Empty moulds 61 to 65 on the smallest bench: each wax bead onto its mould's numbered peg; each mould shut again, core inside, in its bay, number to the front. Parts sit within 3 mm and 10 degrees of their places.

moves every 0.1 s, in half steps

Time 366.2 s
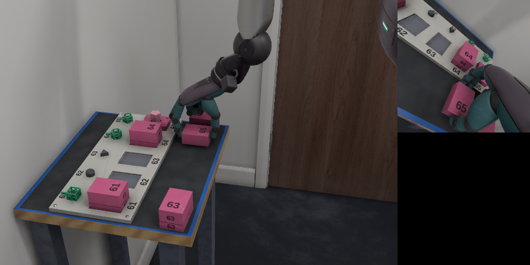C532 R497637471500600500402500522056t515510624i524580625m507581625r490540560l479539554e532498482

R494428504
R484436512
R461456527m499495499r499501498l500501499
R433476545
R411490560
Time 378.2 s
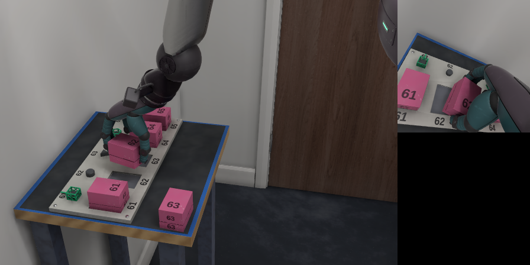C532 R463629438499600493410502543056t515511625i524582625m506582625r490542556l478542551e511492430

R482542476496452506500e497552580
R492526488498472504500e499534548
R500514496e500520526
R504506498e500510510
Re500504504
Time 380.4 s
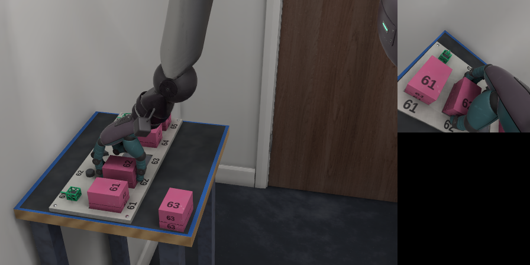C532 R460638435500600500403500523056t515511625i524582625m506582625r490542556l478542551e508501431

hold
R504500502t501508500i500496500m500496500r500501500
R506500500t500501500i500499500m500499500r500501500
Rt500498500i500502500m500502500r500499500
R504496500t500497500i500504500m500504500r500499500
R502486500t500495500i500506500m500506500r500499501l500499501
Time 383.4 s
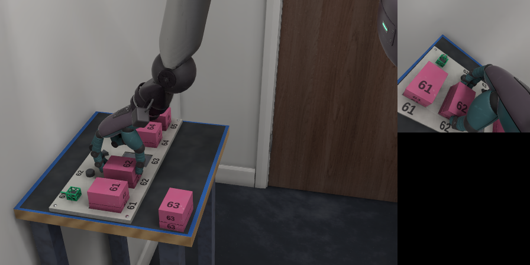C532 R460633435500600500403500523056t515510624i524581625m506581625r490542556l478541551e509496430

R502470502r499502499
R502456500
R506452500
R510458498
R530474495
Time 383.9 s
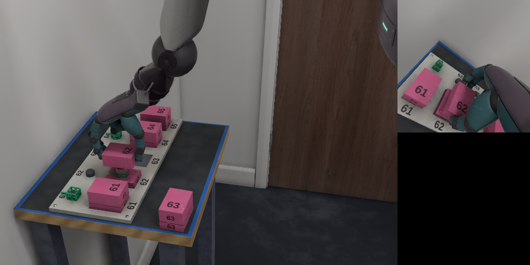C532 R461625434500600500403500523056t515510624i524581625m506581625r490543556l478541551e512489430

R558488489
R590500482500498500500
R616510476
R616524476
R596540480
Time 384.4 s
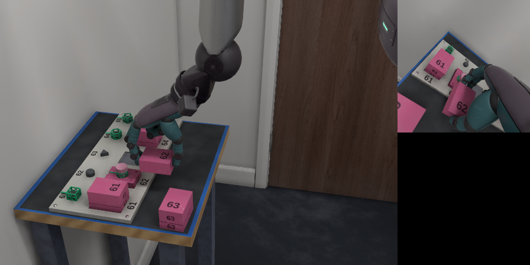C532 R481627430500600500402500522056t515510624i524581625m506581625r490543556l478541551e512487429

R566554487
R536560495
R516552498
R506538500
R502522500
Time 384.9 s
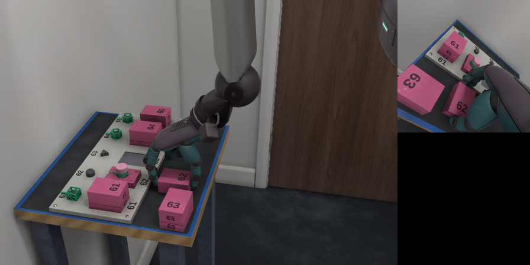C532 R487638429500600500402500522056t515510624i524581625m506581625r490543556l478541551e509498429

hold
hold
hold
R504498502t499509500i500496500m500496500
R506498500t500503500i500499500m500498500
Rt500499500i500501500m500501500
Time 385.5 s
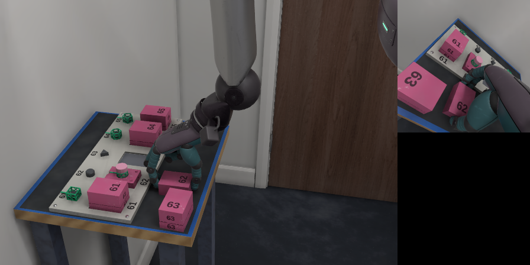C532 R487638428500600500402500522057t514509625i524581626m507581626r490543556l478541551e509499429

R504496500t501497500i500503500m500503500
R502486502t500495500i500505500m500505500
R500472502t500495500i500507500m500507500r500498504l500500503
R494452504t500498500i500505500m500505500l500499503
R482440506r500498507l501498506
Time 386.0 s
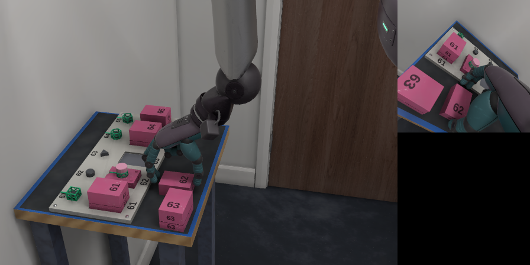C532 R487635428500600500402500522070t515504625i524588626m507589626r490541559l478541553e510495429

R450446513502500502500r500500504l501499503
R420464521t500506500i500495500m500494500r500499506l501499505
R396482524502500504500t500512500i500489500m500488500
R388490526t500511500i500489500m500488500
R406494522500500504500t500511500i500488500m500488500
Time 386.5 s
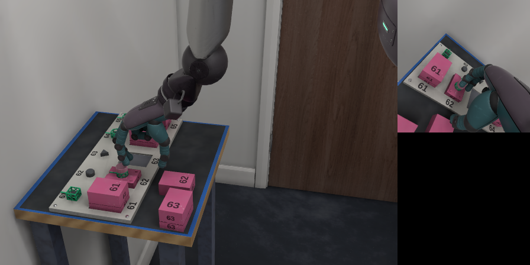C532 R470627432498600501402498522050t515514625i524579626m507579626r490540566l479539560e511489429

R432496517t500510500i500490500m500494500
R466498509t500508500i500494500m500494500
Rt500503500i500496500m500496500
R498498502m500498499
Rt500506499i499496499m500496499r500500498l500500499
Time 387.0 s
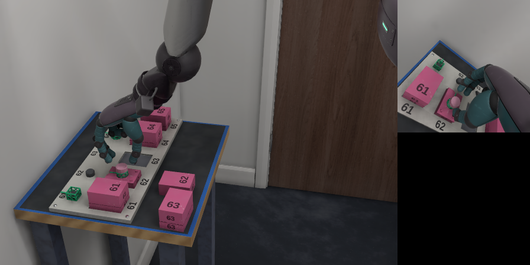C532 R461627434497600501402497522031t515523625i524569626m507569625r490540566l479539560e511491430

Rt500502500i499500500m500499500r500501500l501500500
Ri500501500l501500500
R502504502m500501500r500500501
R502516502500502500500t500499500
R502528502
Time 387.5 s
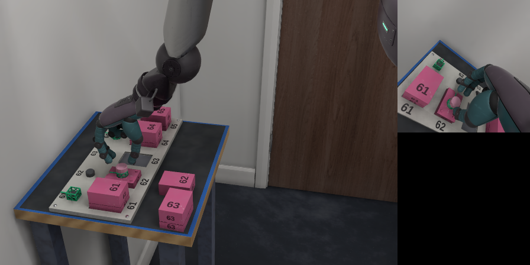C532 R461628434497600501403497522028t515525625i524569625m507568625r490540566l479539560e511492430

R502536502
R504534502
R502526502
Rt500506500i500495500m500496500
R500506502
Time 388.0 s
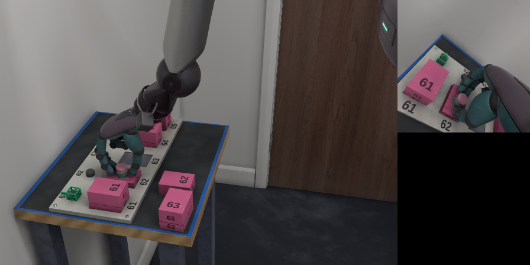C532 R461635435497600501403497523027t515526625i524568625m507568625r490540566l479539560e509498430

Rt500505500i500495500m500496500
R500500502t500505500i500495500m500496500
Rt500499500i500494500m500496500
Ri500500499m500495500
Rt500505499i499498499m500499500
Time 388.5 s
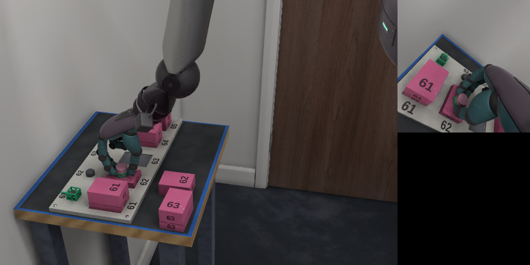C532 R460635435497600501403497523019t515528625i524562626m507561625r490540566l479539560e509498430

Rt501511497i499497499m500499499r500500498l500500498
Rt501513497i499495499r500500497l500500497
Rm499497498r500500497
Rt501510498r500500497l501500497
Rr500500497
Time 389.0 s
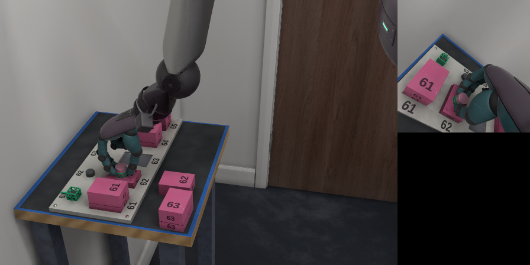C532 R461635435497600501403497523016t515531624i524562626m506562625r490540563l479539556e509498430

R500498500r500500497l501501498
R500492500i499494498r500500497l500500498
R500482502
R502468502r500501497l500500498
R500456502
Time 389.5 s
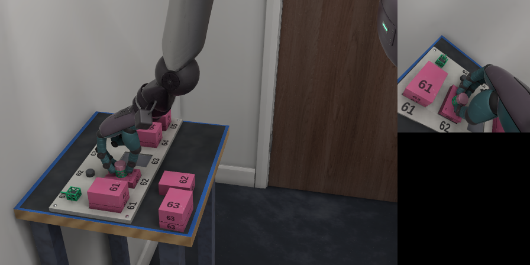C532 R460633435497600501403497523016t515531625i524562625m506562625r490540558l479539553e509496429

R488458504
R470468507r500501499l500501499
R440488515
R418506518
R422520519r499501499l500501499
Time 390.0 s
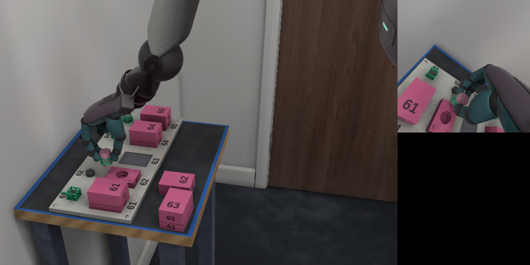C532 R453627436497600501403497523016t515531625i524562625m506562625r490541557l478541552e510494429

R442522513
R468514509500498502500
R488506504
hold
hold
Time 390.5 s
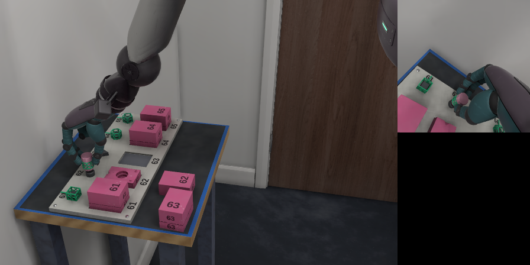C532 R443631438497600501402497522016t515531625i524562625m506562625r490542556l478541551e509500430

hold
R502502502
R502504502
R502508500
R502510500
R504512500
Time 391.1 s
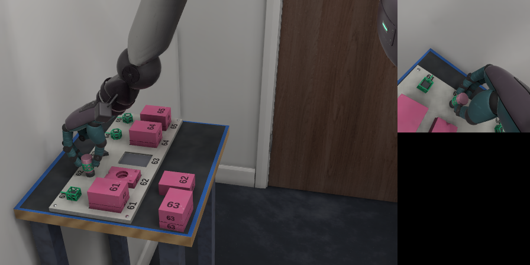C532 R443632438497600501402497522016t515531625i524562625m506562625r490542556l478541551e508501430

R504512502
R502512502
R502512502t500510497r500501500
R502512500
R502510500
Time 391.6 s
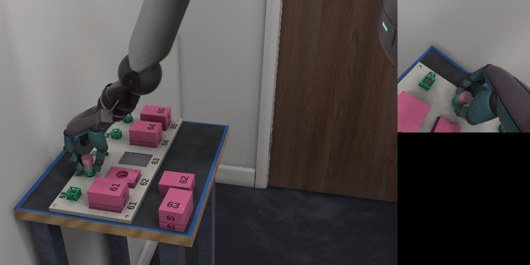C532 R443635438497600501402497522016t514531625i524562625m506562625r490543556l478541551e508504430

R502506500
R502502502
hold
hold
R504500500t501505499i500497500m500498500
R506498500t500501500i500500501m500499500
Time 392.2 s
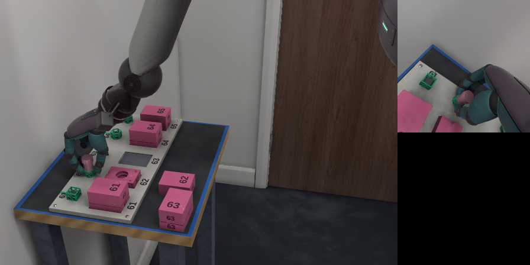C532 R443636438497600501402497522017t514531624i524562625m506562625r490543556l478541551e508504430

Rt500498500i500502500m500502500
R504496500t500496500i500504499m500504500
R500484502t500491500i500509499m500509500r500499502l500499501
R498470502t501493500r500500504l501498505
R496464502i500504500m500504500r500499503l500499504
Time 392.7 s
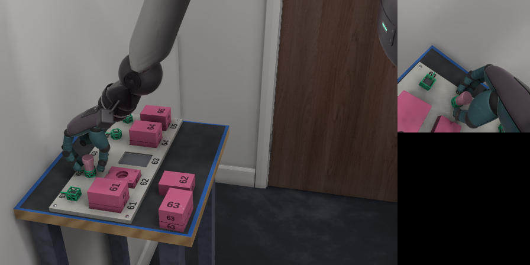C532 R444634438497600501402497522033t514523625i524571625m506571625r490542558l478540552e508502430

R498468502t501508500i500496500m501495500r500498508l501499507
Rt501508500m501495500
R500492502t500507500i500495500m500495500
Rt500505500i500495500m500495500
Rt500505500i500495500m500495500
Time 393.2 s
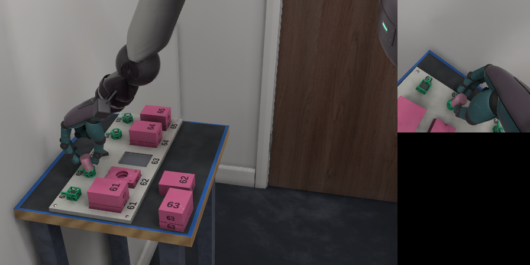C532 R443630438497600501402497522020t515531625i524565625m506565625r490540566l479539559e509499430

Rt500505500i500495500m500495500
Rt500503499i499500500m500499500
Rt501507498i499499500m500498499r500500499
Rt501512496i499497499m500496498r500500497l500500498
Rt501513496i499494498m499494497l501500497
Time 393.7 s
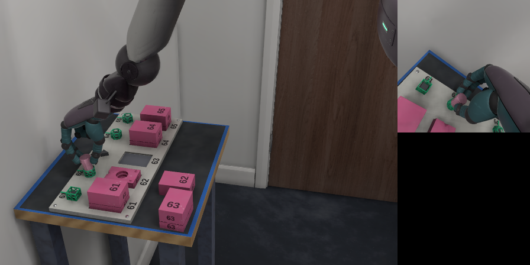C532 R443630438497600501402497522016t515533625i524564626m507564626r490540565l479539559e509499430

Rr500500497
Ri499493498m500493498r500500497l501501497
hold
R502496502r500500497l500500498
R504488502r500501497l500500498
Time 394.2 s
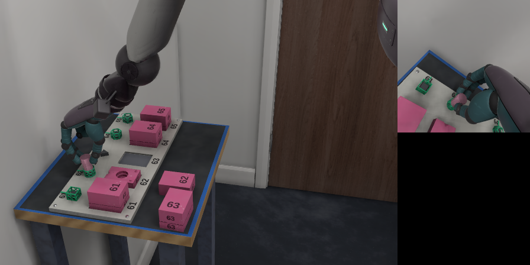C532 R443630438497600501402497522015t515533625i524563625m507563626r490540560l479540555e509499430

R504482502
R504480500t500512496r500501498l500501498
R516484498
R536490495
R558494489r500501499l500501499
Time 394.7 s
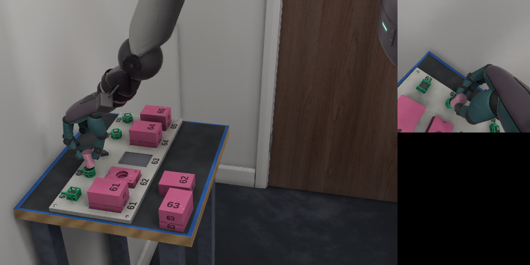C532 R445627438497600501402497522015t515533624i524562625m507563626r490541557l478541552e510496430

R580500485
R582506484500502500500
R566510487m499494497r499501499
R542510491
R522508496
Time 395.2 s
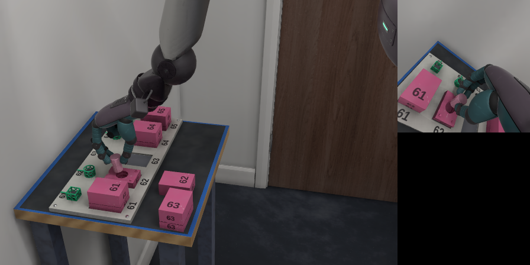C532 R459628435497600501403496523015t515533624i524562625m506562625r490543556l478542551e510493429

hold
hold
hold
R504498502
R506500500500498508500
R508502498502498516500
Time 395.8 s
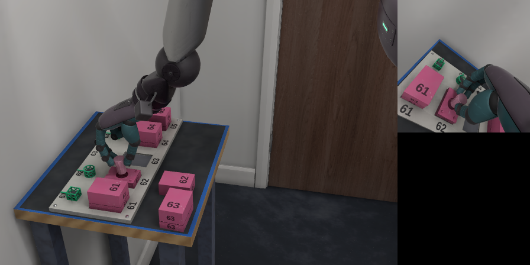C532 R460629435496600501403496522015t515533624i524562625m506562625r490543556l478542551e510493430

R510506498502498516500
R506508500
R504510500
R502510500
R502510500
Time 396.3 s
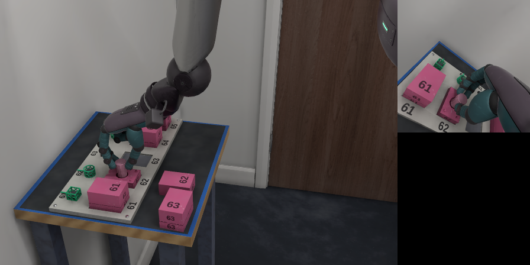C532 R461631434489599502403489521015t515533624i524562625m506562625r490543556l478542551e509496431

R502510502
R502510502
R502510502
hold
hold
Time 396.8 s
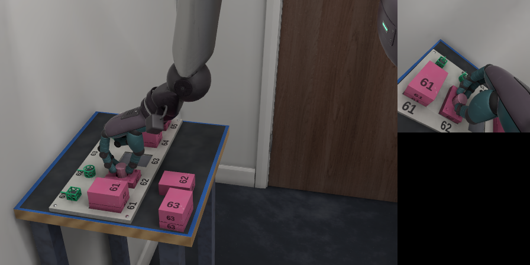C532 R461633434489599502403489521015t515533624i524562625m506562625r490543556l478542551e509499431

hold
R504500500t500509498i499496499m500496499
R506500500t500503500i500499500m500499500
R506498500t500499500i500501500m500501500
R504496500
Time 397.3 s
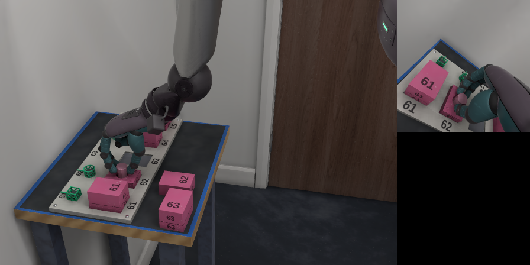C532 R461633434489599502403489522017t514531625i524564625m506564625r490543556l478542551e509499431

R502486500t500498500i500502500m500502500
R504474500t500496500i500504500m500504500
R510464500t500484500i500515500m500515500r500499504l500500502
R522464498500500498500t501475499i500522500m500524500l501498505
R548474491498500494500i500518500m500518500r501497504l500499503
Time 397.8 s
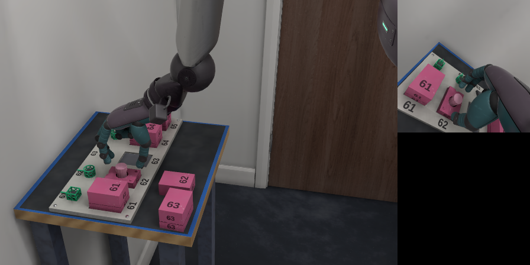C532 R463628434489599502403489522056t515512625i524582626m506583626r490541560l478540555e510494431

R578488483498500490500r500499505l501498505
R604500478498500488500t500497500i500503500r500499505
R614506476498500486500r500501503
R598514480498500488500r500500502l500500502
R572518485498502490500
